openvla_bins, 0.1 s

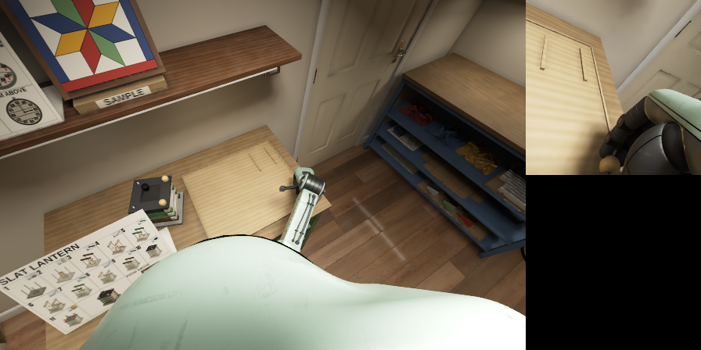R 160 58 1004, 0 55 84, 10 -83 55, 15, tips 20 37 148, 31 71 151, 8 73 150, -13 49 73. Base. Camera 936, 0 -55 -83

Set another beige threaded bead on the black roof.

116 123 115 128 123 120 2 128 128 128 128 128 128 128 128 128 128 129 127 128 128 128
